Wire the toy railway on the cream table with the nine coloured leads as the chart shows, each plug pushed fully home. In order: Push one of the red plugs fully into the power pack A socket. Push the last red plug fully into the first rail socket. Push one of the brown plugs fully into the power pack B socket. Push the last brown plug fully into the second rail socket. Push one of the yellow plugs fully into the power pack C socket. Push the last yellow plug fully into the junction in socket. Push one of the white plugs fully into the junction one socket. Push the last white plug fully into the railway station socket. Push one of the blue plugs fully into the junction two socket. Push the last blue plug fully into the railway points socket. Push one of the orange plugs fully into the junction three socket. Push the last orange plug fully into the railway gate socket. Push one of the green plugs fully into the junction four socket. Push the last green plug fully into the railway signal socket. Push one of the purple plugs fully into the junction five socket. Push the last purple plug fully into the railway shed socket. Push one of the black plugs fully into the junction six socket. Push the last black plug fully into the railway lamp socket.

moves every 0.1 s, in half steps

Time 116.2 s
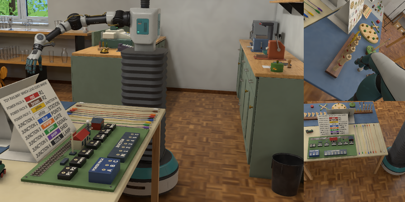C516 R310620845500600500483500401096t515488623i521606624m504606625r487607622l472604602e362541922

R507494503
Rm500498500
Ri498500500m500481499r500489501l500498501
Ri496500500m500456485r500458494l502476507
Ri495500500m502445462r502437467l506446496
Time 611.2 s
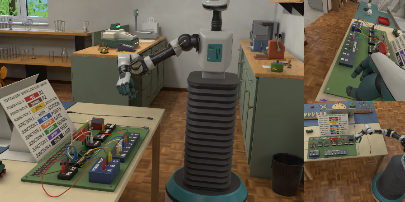C516 R478625705540591486467499405011t515529625i515565626m506544574r490540566l479539560e484606813

B473500500
B486500500
hold
hold
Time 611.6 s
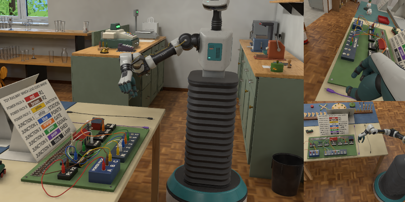C516 R480626715540591486467499405011t515529625i515565626m506544574r490540566l479539560e486606819

hold
hold
hold
hold
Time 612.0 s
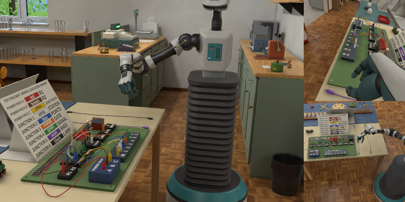C516 R480626714540591486467500405011t515529625i515565626m506544574r490540566l479539560e485605820

hold
hold
R511516498
R521536495t500501500i500499500
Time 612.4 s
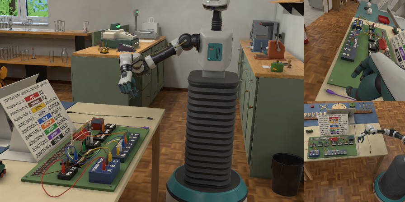C516 R480627713540591486467499405011t515529625i515565626m506544574r490540566l479539560e486606820

R531560491
R537572488i500499500
R542582486
R544588487t500501500i500499500
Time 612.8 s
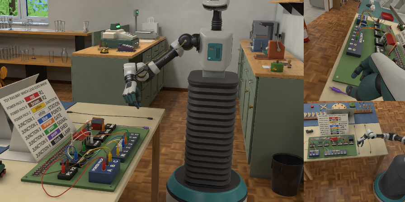C516 R487641711540591486468500405010t515530625i515564626m506544574r490540566l479539560e495618817

R544588487
R539584487
R530574490
R519562496
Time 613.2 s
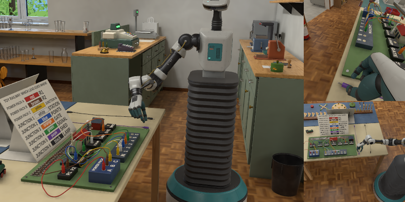C516 R494659708540591486468500405008t515530625i516563626m506544574r490540566l479539560e507630814

R509546499
R504532501
R502514501
hold
